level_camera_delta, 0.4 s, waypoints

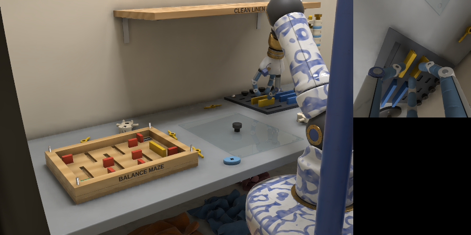R 323 375 1393, -15 97 21, -49 -26 83, 32, tips 0 -24 146, 21 12 146, -21 12 146. Base. Camera 433, -1 32 95, 100 3 0

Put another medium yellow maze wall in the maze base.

R500500501501500500499t500500500i500500500m500500500 B500500500
